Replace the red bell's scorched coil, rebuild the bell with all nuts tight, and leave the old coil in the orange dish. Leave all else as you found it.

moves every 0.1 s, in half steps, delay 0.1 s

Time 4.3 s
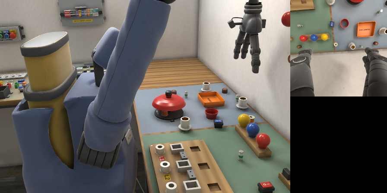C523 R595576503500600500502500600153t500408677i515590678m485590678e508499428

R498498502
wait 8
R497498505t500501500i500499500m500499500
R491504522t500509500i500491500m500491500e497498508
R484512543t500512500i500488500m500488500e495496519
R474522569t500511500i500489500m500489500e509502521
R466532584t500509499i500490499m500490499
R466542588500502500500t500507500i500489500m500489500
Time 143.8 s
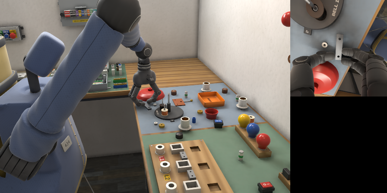C523 R494638550498600500407498463017t500479659i515518660m485518660e480518443

R503446495500502500500i500503500m500503500
R518434483500506498500t500491500i500510500m500510500
R534434467500510498500e467476468
R552452452500520498500e480486460
R560474443500526498500e496498456
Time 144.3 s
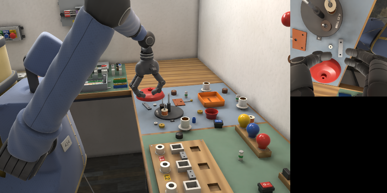C523 R499624545499600500405499468037t500469659i515529660m485529660e473513437

R559492445500526498500e506506461
R548496455500520498500
R532498469498514498500
R521498479498510498500
R511500490
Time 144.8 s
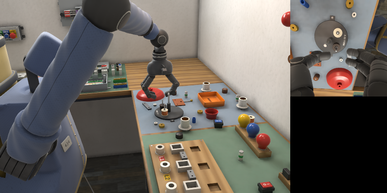C523 R512622532500600500401500486041t500468659i515531660m485531660e473514427

R506498497
hold
hold
R498498500
hold
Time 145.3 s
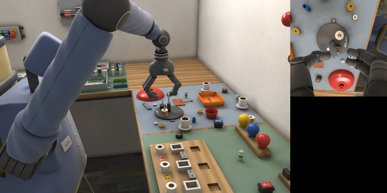C523 R514622531500600500401500488041t500468659i515531660m485531660e473514427

hold
hold
R498506502500502500500
R498516502
R498532502
R496544503
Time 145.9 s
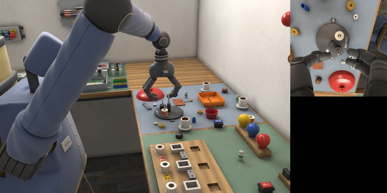C523 R514625531500600500401500489041t500468659i515531660m485531660e475515426

R498542502
R498532502e516512502
R498518500
R498510500
hold
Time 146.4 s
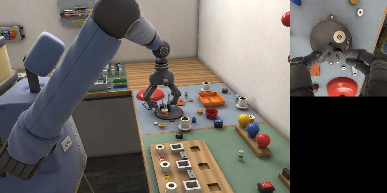C523 R514634531500600500401500488041t500468659i515531660m485531660e479518427

R498500502
Rt500506500i500496500m500496500
Rt500507500i500495500m500495500
Ri500495500
Ri500495500m500495500
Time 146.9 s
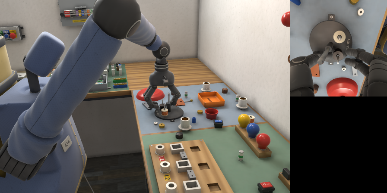C523 R514634531500600500401500488032t500473659i515527660m485527660e480519427

Rt500497500i500495500m500495500
Ri500495500
Ri500495500m500495500
Ri500495500m500495500
Ri500495500
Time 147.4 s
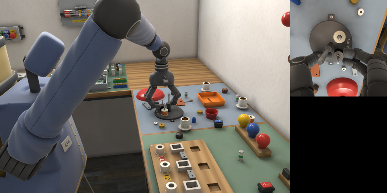C523 R514634531500600500401500488028t500471659i515520660m485521660e480519427

Ri500495500m500495500
Ri500495500m500495500
Ri500498500
Rt500504499i500499499m500500499
Rt500507498i500497498m500498498
Rt500510497i500495497m500495497
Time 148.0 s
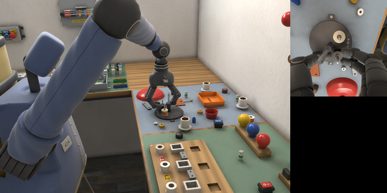C523 R514634531500600500401500488022t500472659i515516660m485517660e480519427

Rt500510496i500493496m500493497
Rt500506498i500495497m500495498
hold
Ri500494497
hold
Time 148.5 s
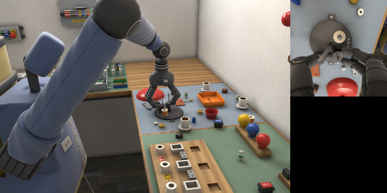C523 R514634531500600500401500488020t500474658i515516660m485517660e480519427

hold
Re512510498
Re527524492
Re537534491
Re541536490
Rm500494497e541538492
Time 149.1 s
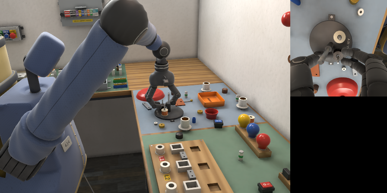C523 R514634531500600500401500488020t500474658i515516660m485517660e484523425

Re542540494
Re540542494
hold
R498496502
R498488502t500506497e486484504
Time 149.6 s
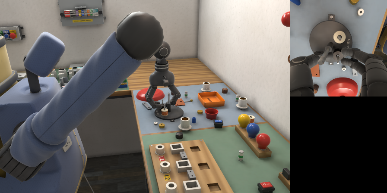C523 R514634531500600500401500488020t500474658i515516660m485517660e493532423

R498480502e475472506
R498470502t500507497i500493496e464464505
R498462502t500506498i500494497e462464503
R498452502t500505499e466470503
R500444500e470474502
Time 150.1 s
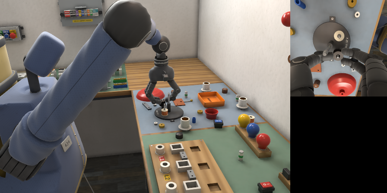C523 R514627531500600500401500488020t500475658i515516660m485517660e486524424

R500440502
R505438505t500506498e485486506
R520450509500488500500t500507497i500493496m500493496e492492517
R543472516500466500500t500508497i500492496m500492496e492492531
R562488523498448500500e491490548
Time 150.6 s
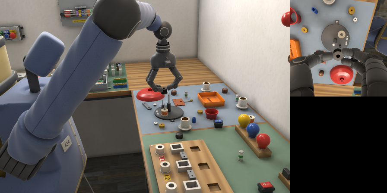C523 R517613532500600500402500482020t500475658i515516660m485517660e480519426

R573496528498440500500e494492559
R579498529500436500500e495494561
R581498529502436498500e493496564
R581498529502436498500
R581498529500436498500
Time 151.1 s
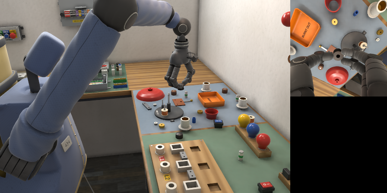C523 R538613539499600500427499432020t500475658i515516660m485517660e477517441

R581498529500436498500
R581498529502438498500
R581498529502438498500
R581498529502436498500
R575504530502440498500
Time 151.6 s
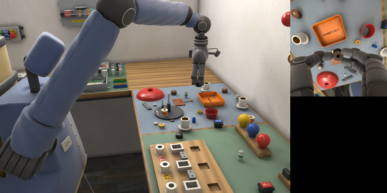C523 R560613546499600500476499403020t500475658i515516660m485517660e476518462

R566514525502446498500
R547532515500462498500e529534532
R521550507500482498500e541534502
R506554501e536526485
R500540500t500506498i500493496m500493496
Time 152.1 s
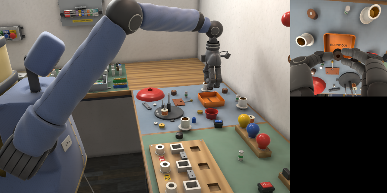C523 R573621550499600499511499401020t500475658i515516660m485517660e480525475

R496522501t500505498
R496512501m500494497
hold
Ri500494497
R498498502
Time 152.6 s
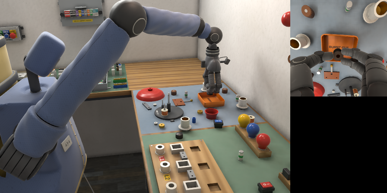C523 R573626550500600500510500401020t500475658i515516660m485517660e483527473

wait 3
R502504500
R506512501502500498500
R504526501
R502534500
R498530500
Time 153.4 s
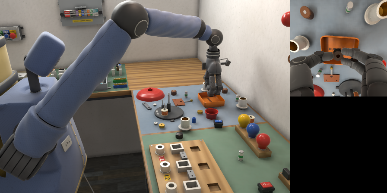C523 R574629550500600500510500401020t500475658i515516660m485517660e485529472

R498520500
R498510500
R498506500
hold
R498504500t500505499i500493496m500493496
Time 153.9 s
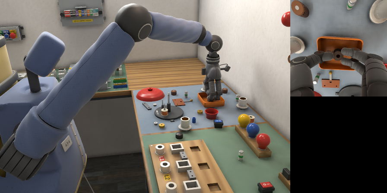C523 R574635550501600501510501401020t500475658i515516660m485517660e488531470

hold
Rt500506498i500492495m500492495
R498502502t500507497i500491495
hold
Rt500505499i500494497m500494497
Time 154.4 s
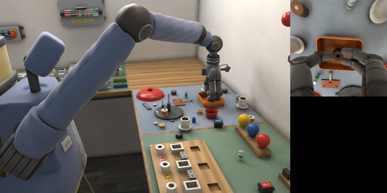C523 R574635550501600501510501401020t500475658i515516660m485517660e488531469

R498500502t500501500i500498499m500498499
R498498502t500499500i500501500m500501500
Rt500497500i500502500m500502500
R498496502t500496500i500503500m500503500
R498490502i500503499m500503499
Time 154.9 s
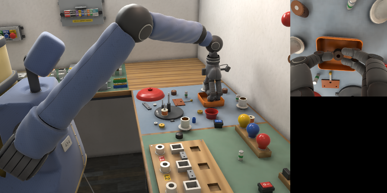C523 R574635550500600501510501401022t500474658i515518661m485519660e488531470

R498480500m500502500
R498460500t500500501i500505500m500503500
R498440498i500506500m500505500
R500432486500512500500t500495500i500511500m500511500
R502436469500526500500t500495500
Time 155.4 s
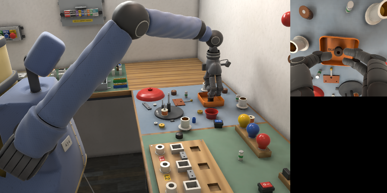C523 R574628550501600501510501401029t500471659i515523660m485523660e485528472

R506460455500544500500i500507500
R506484447500560500500
R507498438498570502500
R509498434498570502500
R507498434500570500500
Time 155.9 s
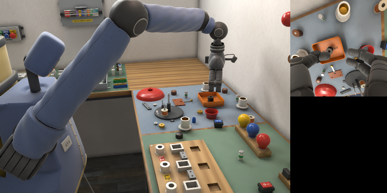C523 R576619538501600501467501406044t500466658i515532660m485532660e485526463

R507498434498570500500
R507498434498570500500
R509500436498570500500e517512451
R509498434500570500500e508504454
R509498436498568500500e500498462
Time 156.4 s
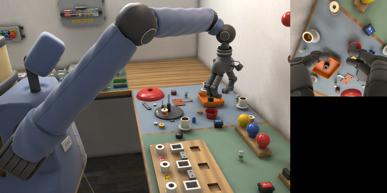C523 R578619520501600501416501445044t500466658i515532660m485532660e491528446

R509496440498568500500e501498467
R511496448500570500500e506504469
R512500454500570500500e503504477
R514500460498570500500e508510485
R525496462498570500500e512510496
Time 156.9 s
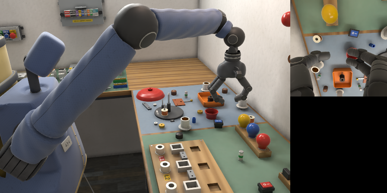C523 R582619504500600501400500507044t500466658i515532660m485532660e490528435

R537498464500570500500e513514508
R551498476500570500500e522524529
R557500492498568500500e526530551
R555504504498568498500e530532556
R548510507498564498500e525530549
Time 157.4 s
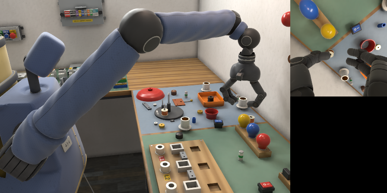C523 R593619496500600501425499566044t500466658i515532660m485532660e494532439

R535532505500542498500e526532525
R523550503
R510550503
R502534502
R496516503
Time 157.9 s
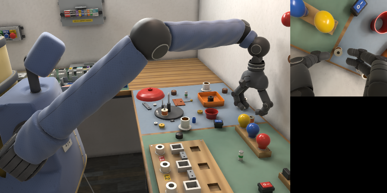C523 R602629497500600500449500586044t500466658i515532660m485532660e500539444

R496506503
R498502502
hold
hold
hold
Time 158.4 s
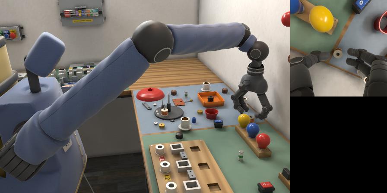C523 R602631497501600500449500586044t500466658i515532660m485532660e501540442

hold
R501500504
R505506505
R505516503498500502500
R502524502
R500524502
R500518500
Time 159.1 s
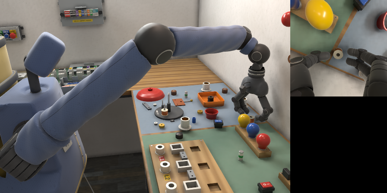C523 R603635498499600500449500586044t500466658i515532660m485532660e503542444

R498510500
R496504503
hold
hold
R498498502t500502500i500496500m500496500
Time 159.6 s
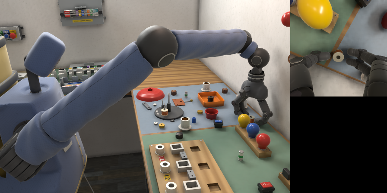C523 R603638498500600500449500586044t500466658i515532660m485532660e504543442

Ri500495500m500495500
Rt500507500i500495500m500495500
Ri500495500m500495500
Ri500495500m500495500
Rt500503500i500495500m500495500
Rt500502500i500495500m500495500
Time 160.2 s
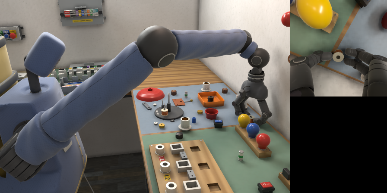C523 R603638498500600500449500586031t500473659i515526660m485525660e504543442

Rt500503500i500495500m500495500
Rt500498500i500495500m500495500
Rt500497500i500495500m500495500
Ri500495500m500499500
Ri500495500m500501500
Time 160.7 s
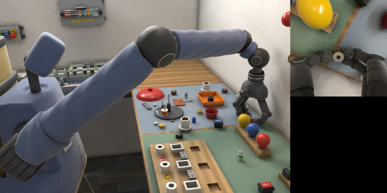C523 R603638498500600500449500586024t500473659i515519660m485519660e504543442

Ri500495500
Rt500505499i500499499m500498499
Rt500506499m500496499
Rm500497499
Ri500498499m500497500
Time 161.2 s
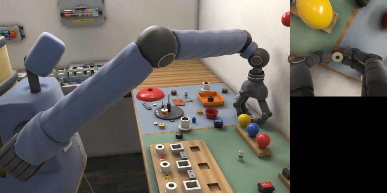C523 R603638498500600500449500586021t500473659i515516660m485518660e504543442

Rt500504499i500496498m500497499
Rm500496499
hold
hold
R498496502
R498490502
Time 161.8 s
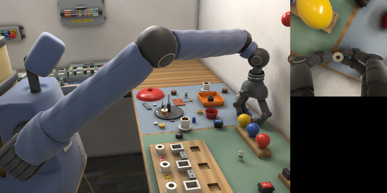C523 R603638498500600500449500586020t500474659i515516660m485517660e504543442

R498480502
R498466500
R498444500
R498424502
R497406505
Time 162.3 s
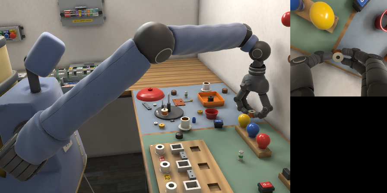C523 R603630498500600500449500586020t500474659i515516660m485517660e502541445

R493398505t500505498m500496498e459464569
R477408511500494500500i500495498e449452552
R454430517500486500500t500506498m500495498e451452521
R431462524498476500500e455458482
R413484529500468500500e463458457
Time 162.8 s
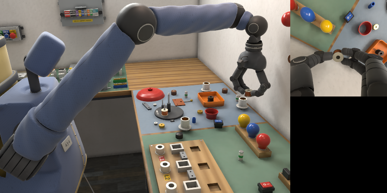C523 R597608501500600500443500582020t500475659i515516660m485517660e490529456

R402496536500462500500m500495497e468464444
R398498537500462500500e468466448
R397498539500462502500
R397498539500462502500
R397498539500462502500
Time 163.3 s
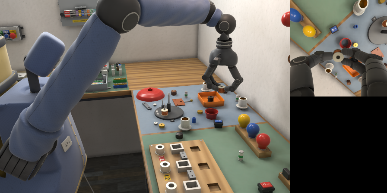C523 R571607510501600499418501558020t500475659i515516660m485517660e479518442

R397496539500462502500
R397498539500462502500
R397498539500464502500e467478481
R397498539501464504500e467478485
R397496539501462504500
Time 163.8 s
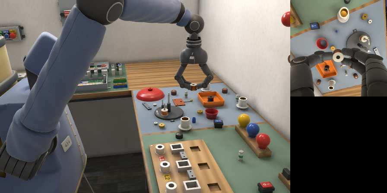C523 R543608520501600499404501527020t500475659i515516660m485517660e469510434

R399498539500462502500
R401500539500464502500
R414504535500466502500
R431514526501470504500e493496493
R454536519501482504500e513508492
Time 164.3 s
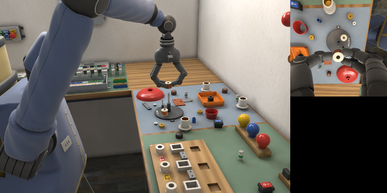C523 R519608529501600499400501494020t500475659i515516660m485517660e461506431

R475554512e531520491
R489552506t500504498
R496534503t500505498
R496516501m500494497
R498508502t500504498i500496498m500496497
